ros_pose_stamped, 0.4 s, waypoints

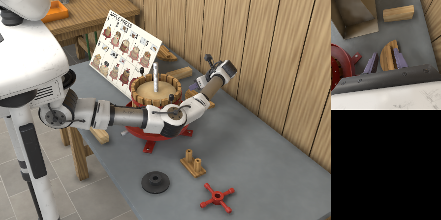R 875 144 89, -10 71 -70, 99 13 -1, 44. Base. Camera 11 -989 1048, 42 67 -61, 85 -53 0
pose: {position: {x: 0.8747, y: 0.1439, z: 0.0887}, orientation: {x: -0.611, y: -0.690, z: -0.253, w: 0.295}}
gripper: {position: 0.0436}
base: {forward: 0.0000, left: 0.0000, turn_left: 0.000}

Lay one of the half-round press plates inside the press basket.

pose: {position: {x: 0.8786, y: 0.1466, z: 0.0325}, orientation: {x: -0.612, y: -0.688, z: -0.255, w: 0.294}}
base: {forward: 0.0002, left: 0.0000, turn_left: 0.000}
